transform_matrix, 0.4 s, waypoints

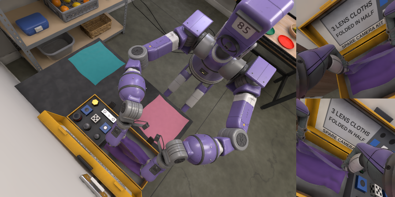R 701 -86 897, -5 8 -100, 100 1 -5, 0, tips 11 43 124, 21 46 124, 4 50 127, -12 47 122. L 701 84 897, -6 -7 -100, -100 -2 6, 0, tips 14 -44 124, 22 -49 125, 5 -50 125, -13 -47 122. Base. Camera 801 -24 1663, -44 -13 -89, -64 74 21
right matrix: -0.005 0.999 -0.051 0.701 0.997 0.009 0.081 -0.086 0.081 -0.050 -0.995 0.897; gripper: 0.000; thumb: 0.011 0.043 0.124; index: 0.021 0.046 0.124; middle: 0.004 0.050 0.127; ring: -0.012 0.047 0.122
left matrix: 0.021 -0.998 -0.055 0.701 -0.997 -0.017 -0.073 0.084 0.072 0.056 -0.996 0.897; gripper: 0.000; thumb: 0.014 -0.044 0.124; index: 0.022 -0.049 0.125; middle: 0.005 -0.050 0.125; ring: -0.013 -0.047 0.122
base: 0.000 0.000 0.000

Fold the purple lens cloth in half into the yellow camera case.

right matrix: 0.002 0.987 -0.161 0.677 0.998 0.008 0.060 -0.085 0.060 -0.161 -0.985 0.875; gripper: 0.001; thumb: 0.019 0.074 0.108; index: 0.019 0.028 0.116; middle: 0.005 0.037 0.120
left matrix: 0.029 -0.985 -0.168 0.678 -0.998 -0.020 -0.056 0.085 0.052 0.169 -0.984 0.875; thumb: 0.019 -0.075 0.108; index: 0.018 -0.029 0.116; middle: 0.005 -0.041 0.121; ring: -0.013 -0.048 0.122
